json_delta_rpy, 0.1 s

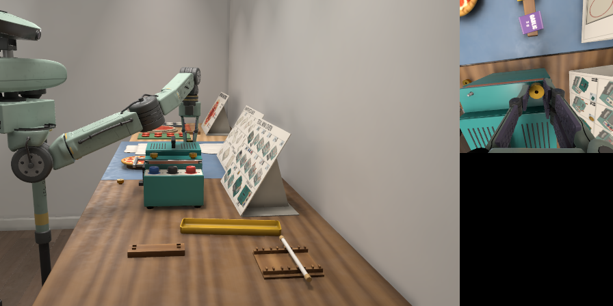R 467 564 176, 0 0 -100, 93 37 0, 24. Base. Camera 1209 -1002 473, -34 92 -20, 94 35 2

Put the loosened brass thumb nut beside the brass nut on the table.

{"arm": {"position": {"x": -0.5, "y": -0.2, "z": 0.1}, "rotation": {"roll": 0.0, "pitch": -0.1, "yaw": 13.0}, "grip": 0.16}}
